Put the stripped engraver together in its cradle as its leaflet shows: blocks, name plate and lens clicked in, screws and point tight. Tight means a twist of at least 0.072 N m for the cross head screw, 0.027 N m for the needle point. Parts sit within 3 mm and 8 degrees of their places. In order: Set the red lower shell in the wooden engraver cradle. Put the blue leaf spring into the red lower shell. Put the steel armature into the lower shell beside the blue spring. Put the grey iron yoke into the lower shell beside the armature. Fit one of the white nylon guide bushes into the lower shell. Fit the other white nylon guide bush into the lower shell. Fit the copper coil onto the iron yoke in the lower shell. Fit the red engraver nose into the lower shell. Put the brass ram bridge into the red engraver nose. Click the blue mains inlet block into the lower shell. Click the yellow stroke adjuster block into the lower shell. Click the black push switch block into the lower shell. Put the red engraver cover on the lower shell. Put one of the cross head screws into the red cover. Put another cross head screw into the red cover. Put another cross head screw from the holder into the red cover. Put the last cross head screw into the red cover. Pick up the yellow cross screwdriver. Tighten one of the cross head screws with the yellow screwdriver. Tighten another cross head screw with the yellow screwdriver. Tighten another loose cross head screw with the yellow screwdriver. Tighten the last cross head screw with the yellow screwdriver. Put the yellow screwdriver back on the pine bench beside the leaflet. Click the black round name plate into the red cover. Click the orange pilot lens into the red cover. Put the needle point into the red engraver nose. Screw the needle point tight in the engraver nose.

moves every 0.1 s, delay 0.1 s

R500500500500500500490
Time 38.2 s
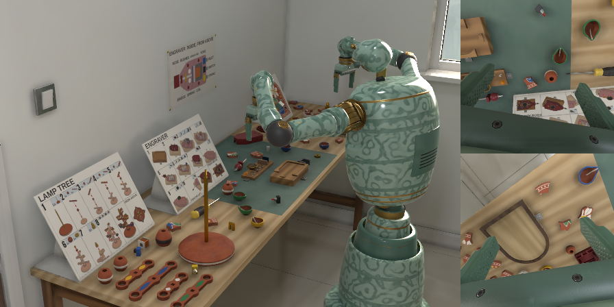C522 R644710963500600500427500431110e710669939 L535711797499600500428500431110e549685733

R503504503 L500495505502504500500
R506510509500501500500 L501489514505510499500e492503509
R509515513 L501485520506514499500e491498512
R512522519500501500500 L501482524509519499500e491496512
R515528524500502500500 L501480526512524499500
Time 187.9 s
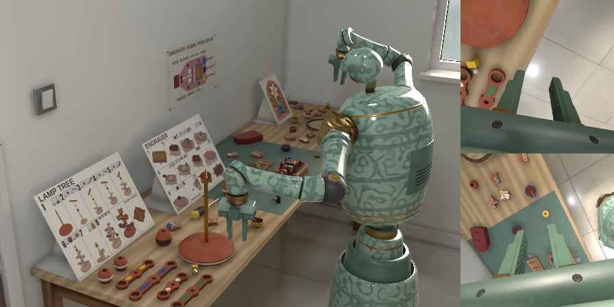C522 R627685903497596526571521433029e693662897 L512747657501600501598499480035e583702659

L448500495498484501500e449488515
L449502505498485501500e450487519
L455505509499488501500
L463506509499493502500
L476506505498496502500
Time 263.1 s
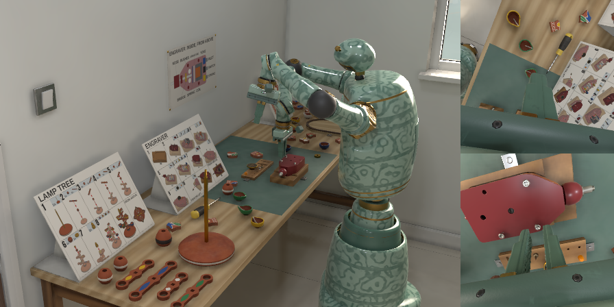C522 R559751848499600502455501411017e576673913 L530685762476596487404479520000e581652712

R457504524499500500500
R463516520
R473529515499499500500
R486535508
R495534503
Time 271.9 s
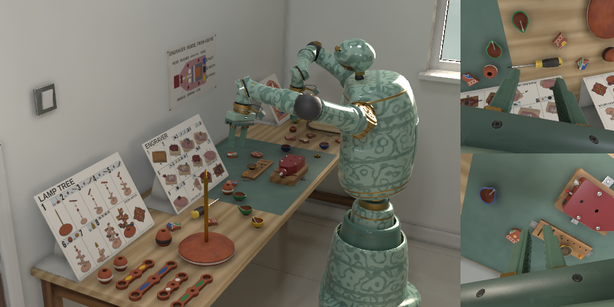C522 R574721884492599511533513406017e604659945 L510710764484598490435482426046e570657720

R491468538507469498500 L484519502506467502500
R491468539508469498500 L484520501505466502500e488509510
R490467540508470498500 L484521501505466502500e486512511
R490467540507471498500 L484522502505467501500
R490467540507474498500 L483521502504467501500e488512512
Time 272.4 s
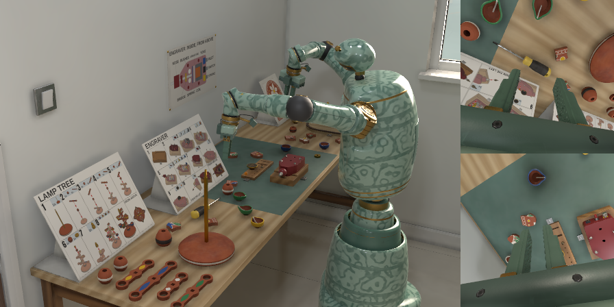C522 R570704905487598517579520442017e617660954 L501721764489599491493490401046e564660726

R491468538507478498500 L483521502504467501500e487513513
R492471535506482498500e513493502 L482523501504466501500e487513515
R493476529504488499500e513489500 L481524501503466501500e487517516
R494481523503494499500e509490499 L481526501503467501500e486519518
R497488514502497500500 L480529502503468501500
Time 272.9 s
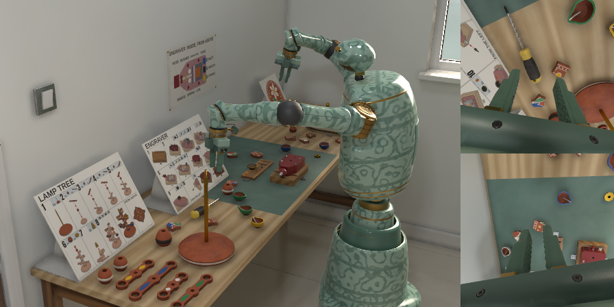C522 R565687925483597520596521479017e627658957 L490735765495600493559497419046e555670736

L478530502502469501500
L481530502501477501500e488528523
L485526502501486501500
L492516500500493501500
L498505500500498501500
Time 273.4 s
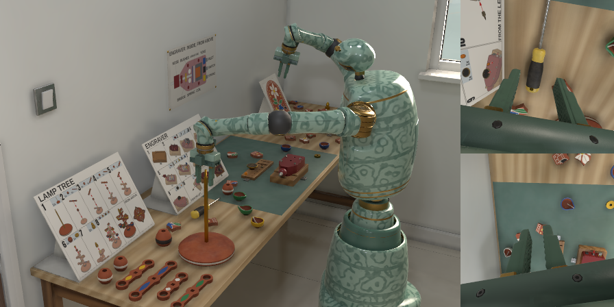C522 R564685928483596521596521481017e627658957 L481749766498600494587499450046e549680747

L500499500
hold
hold
L501514496
L502528493
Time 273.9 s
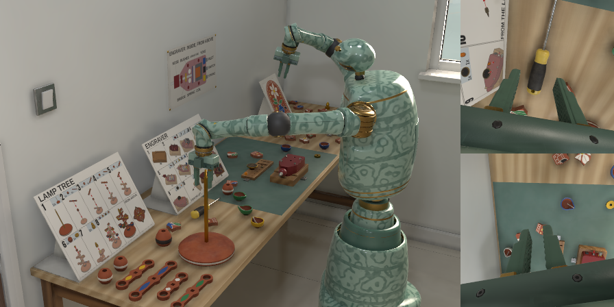C522 R564685927483596521596521481017e627658957 L480751766497600494588500452046e549681748

L502534493500499500500
L502532495
L501527497
L501521499
L501516500
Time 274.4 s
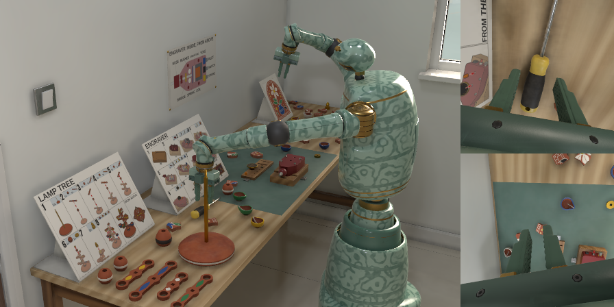C522 R564685927483596521596521481017e627658957 L481767763497600494588500453046e549691749

L501513500
L500512500
L500511500
L500507500
hold
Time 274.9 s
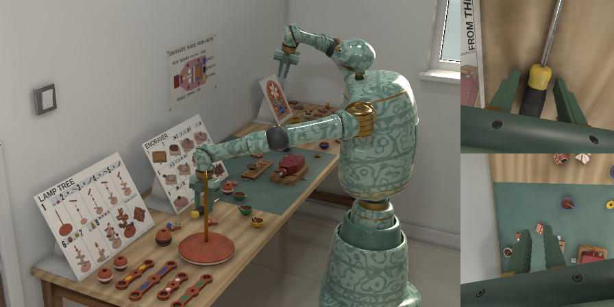C522 R564685927483596521596521481017e627658957 L481775763497600494588500453046e549697752

hold
R500499500500500500540 L501499500500500500460
R500499500500500500540 L501499500500500500460
R501500500500500500528 L500499500500500501472
hold
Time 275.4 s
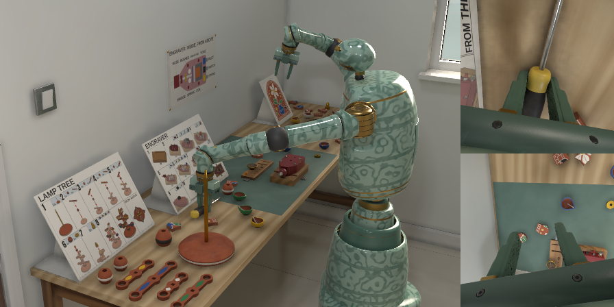C522 R564685928483596521596521481057e627658957 L481775763497600494588500453027e549697751

R500500499 L500497500500500500500
R498500494499500500500 L500489500
R497500488497500500500 L500478500
R496501485496500500500 L501466499e500476489
R495501483495500500500 L502456501500501500500e501470488
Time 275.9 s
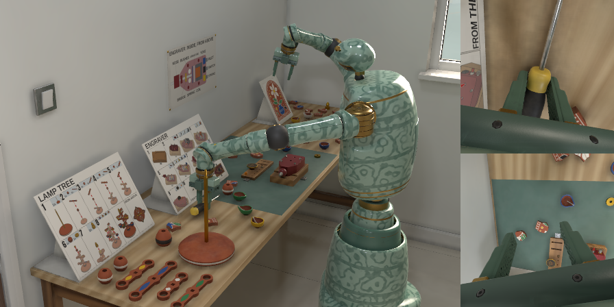C522 R563685924483597518596520480060e625657956 L480769763496600494588500453027e549690748

R494501481493499500500 L506451508503508498500e504470486
R494501479492499501500 L511450515505517497500
R494502478491499501500 L517458523507525497500
R493502477490499500500 L522467531509530498500
R493502476489499500500 L524477534510532499500
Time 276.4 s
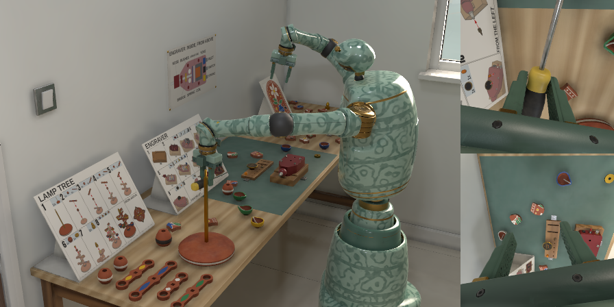C522 R560686915483598507596518479060e621658954 L485747769498600501575502434027e551679741

R493501476488499500500 L524483534511533499500
R493501476488498500500 L524486533511533500500
R493501476488498500500 L523486532511532502500
R493501476488499501500 L522487531512532504500
R493501476487499501500 L521487531512532505500e503503494
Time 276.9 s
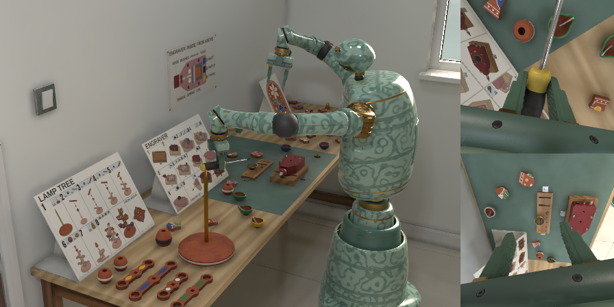C522 R555687902483598485597513478060e615660953 L497737787502598519524518405027e554678734

R493501477487499500500 L521488530512531506500e502504495
R493501477487499500500 L521487529512531507500e502507495
R493501476487499500500 L520488528512531508500e501507497
R493500476488498500500 L520487528513530509500
R494500476488498500500 L520487529513529510500
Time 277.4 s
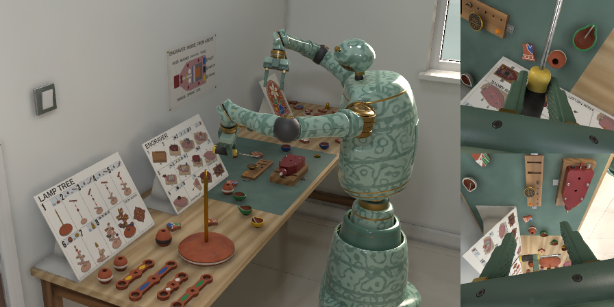C522 R551688889484591463597508477060e611665952 L508731803506593537465537414027e555680731

R494501477489499500500 L520487529513529512500
R493500477489499500500 L521486529514528513500
R493500478490499500500 L521486529514527513500
R494500480491499500500 L522486530514527515500
R495500481492499500500 L523485532514526516500
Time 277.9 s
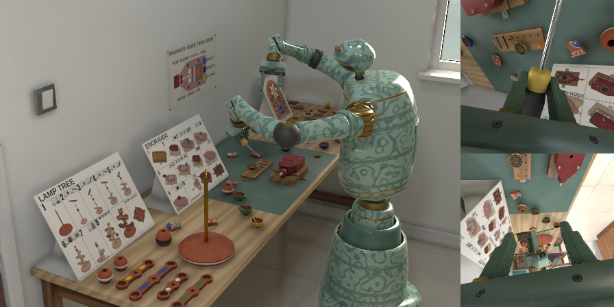C522 R547688875486581444598503479060e604671950 L520723820511582556416537461027e555687732

R495500482494500500500 L524483533514525517500
R496500484495500500500 L525483535514524517500
R496500485495500500500 L526483536514522517500
R496500487496500500500 L526483536512519516500e494506514
R497500488 L523484531509513511500
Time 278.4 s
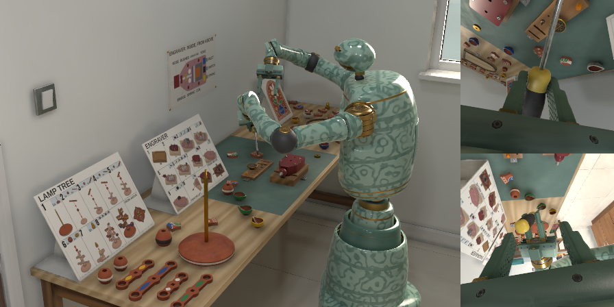C522 R544689866486575435598500480060e600674947 L533715839514571569401510510027e553693738

R497500490 L519487524506508507500
L511493513
R500500498
L501499500
hold
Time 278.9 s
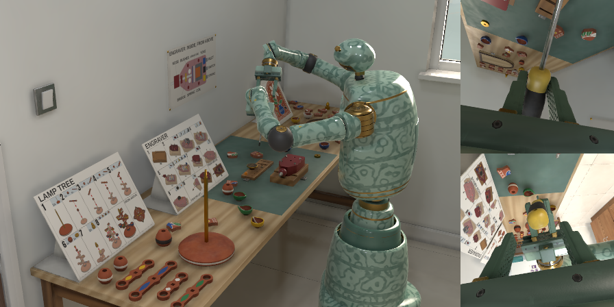C522 R542689863486574435598500480060e598674946 L539711848515567573402500520027e551693741

R501501499500499501488
R501513492500497503500
R500525483500495505500
R498529478501495504500
R497526477501497503500e489510491
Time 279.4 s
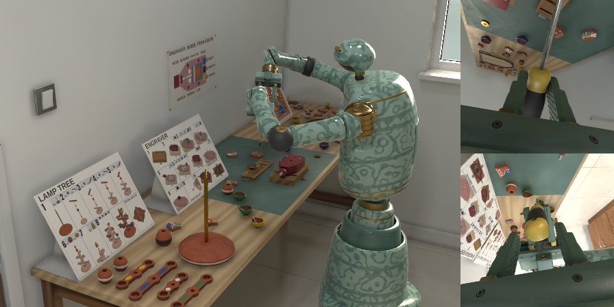C522 R542698857487574434599505486048e595679944 L539711848515567573402500520027e551693741

R497522480
R498516485
R499508493
hold
R501500500
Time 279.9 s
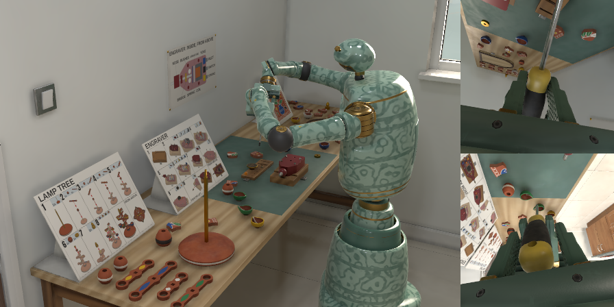C522 R540705850486574434599506487048e592682941 L539711848515567573402500520027e551693741

hold
R501500500500500500460
R501499500500500500460
R501499500500500500469
hold
hold
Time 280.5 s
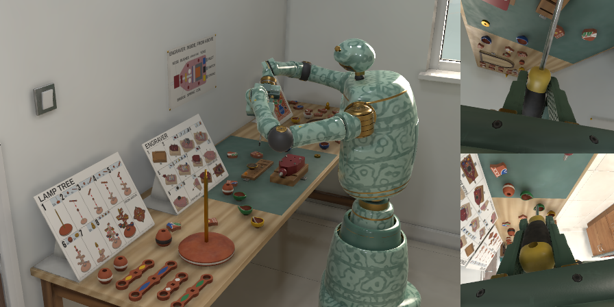C522 R540705850486574435599507486031e592682941 L539711848515567573402500520027e551693741

hold
L500500500500500500521
hold
hold
L501499500
L501496497
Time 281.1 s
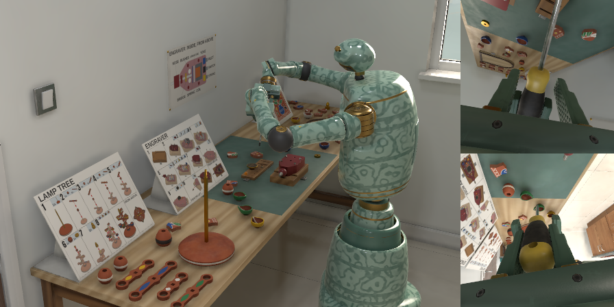C522 R541706850486574435599506486031e592682941 L539711848515567573402500520048e551693741

L499492492
L497487485
L496481479
L495477475
L495474473
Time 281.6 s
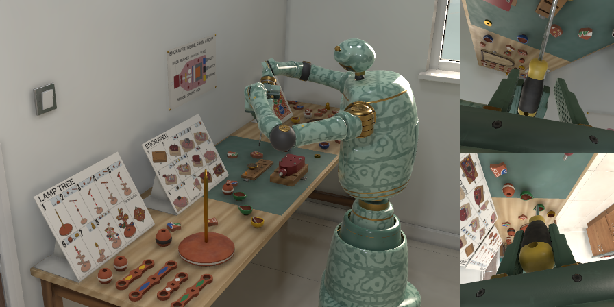C522 R540705850486574434599506486031e592682941 L538704840515567573402500520048e553690737

L496479478
L498489489
hold
hold
hold
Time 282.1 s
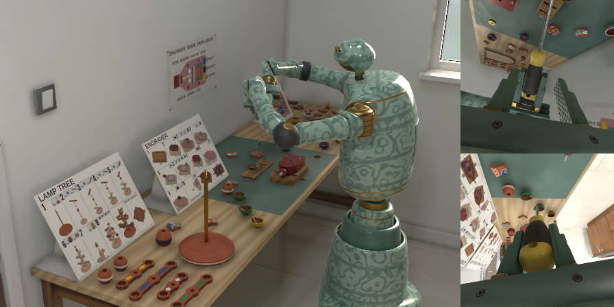C522 R540706850486574435599506486031e592682941 L536697833515567573402500520048e555686732

R509502496505485512500 L500497485496499502500
R517504493511469524500 L498495469491499504500
R519504492514463528500 L497493457486498507500
R516505494514462527500 L496493451481498509500
R514504496513461526500 L496493448477498510500
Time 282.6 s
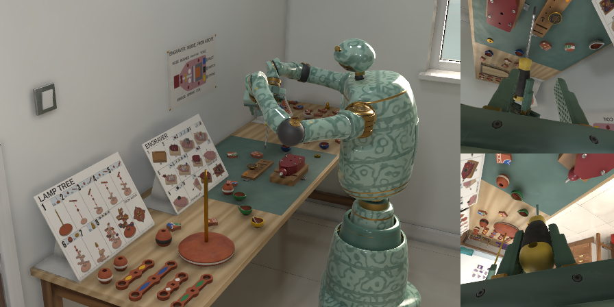C522 R547708848488581443583540540031e589684938 L535695816506581559402494518048e560679724

R514503497513461525500 L495492446474497510500
R513504496513460523500 L495491445472497511500
R513504496513459521500 L495490444472497511500
R512503496512458520500 L495489444473497511500
R512502497512458520500 L495489445474497510500
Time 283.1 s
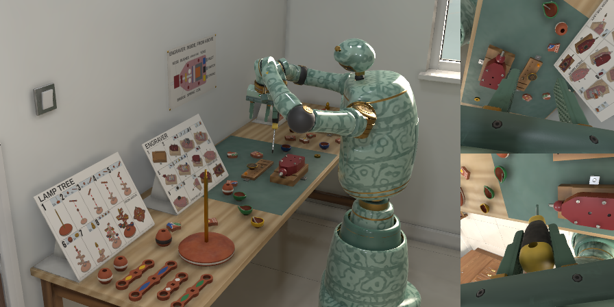C522 R554710846491589456510545589031e585685932 L532690787486598515403483518048e567665719

R512503497512457518500 L496489449478498508500
R512503497512456516500 L497489455483498506500e517485490
R511503497511455515500 L498491462488498504500e518487489
R511503497511455514500 L499493471493499502500e516491490
R512503497511455513500 L500496483496500501500
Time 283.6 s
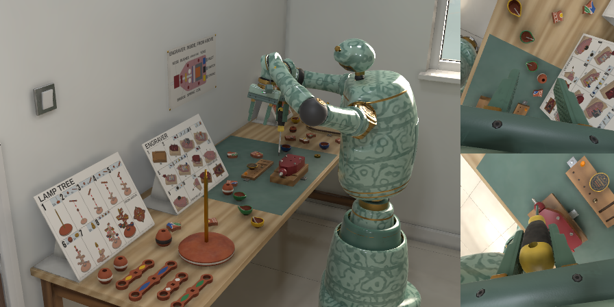C522 R560712844493595471429516569031e580687925 L531686765476596489404479519048e576658713

R512503496511454511500
R512502497510454509500
R512502497510454508500
R513503497510453507500 L501499500
R514503496510453505500
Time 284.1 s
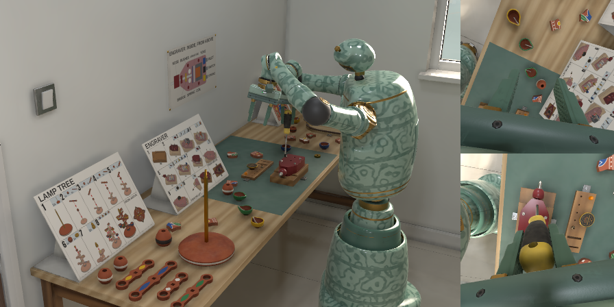C522 R565714843495599484400495498031e577687918 L531685763476596487404479520048e577658712

R515503496509453503500
R515503495509454502500
R516504495508456501500
R516503495507462500500
R511502497504477500500
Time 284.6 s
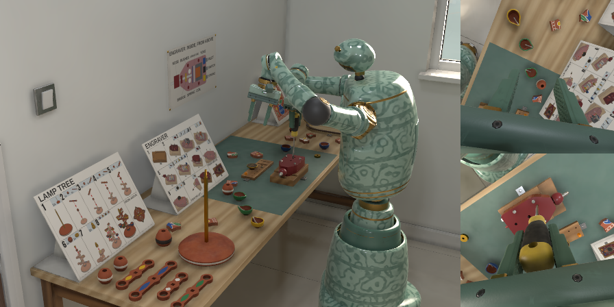C522 R573716840499600499437498423031e573688908 L531685763476596487404479520048e577658712

hold
hold
R500499500
R500500500
R500504500
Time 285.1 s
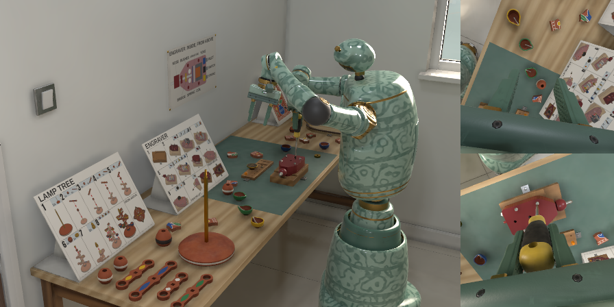C522 R575716840499600501447500415031e572688906 L531685763476596487404479520048e577658712

R500508501
R500506501
R500502501
hold
hold
hold
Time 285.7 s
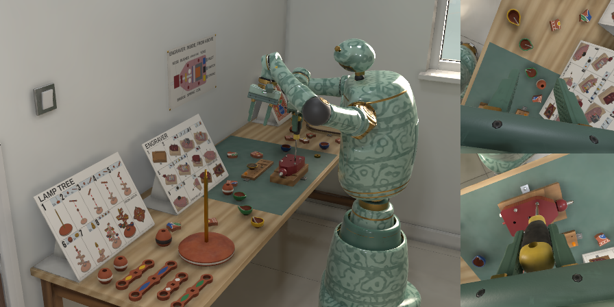C522 R575719840499600501447500415031e573691906 L531685763476596487404479520048e577658712

R501502500
R501504500
R500506501
R500508501
R501507500500505500500
R501506500500512500500
